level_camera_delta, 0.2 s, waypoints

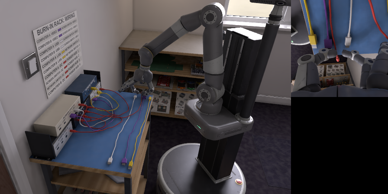R -13 744 1244, -14 99 3, -98 -14 17, 12, tips 0 -19 158, 30 121 161, 0 17 160, -30 119 161. Base. Camera 756, 1 52 85, 100 -3 0

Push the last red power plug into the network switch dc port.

R500500500500500500503t500499500i500504497m500501500r500505496 B500500500
